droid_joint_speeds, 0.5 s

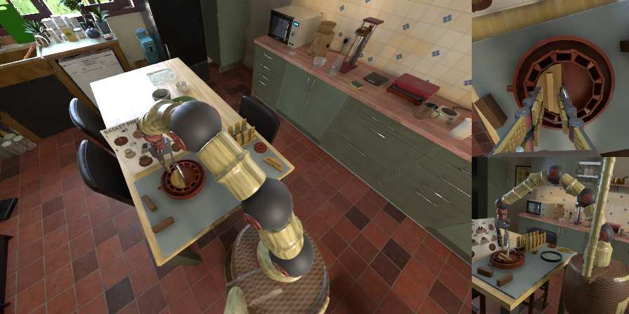R joints -31 32 19 76 3 58 24, 586 348 160, -10 -1 -99, 8 -100 0, 23. Torso joints 356. Base. Camera 48 174 911, 53 -19 -82, -33 -94 1

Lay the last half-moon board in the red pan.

[0.16, -0.31, -0.02, 0.19, -0.05, 0.15, -0.24, 0.76, 0.000, 0.000, 0.000, 0.000]
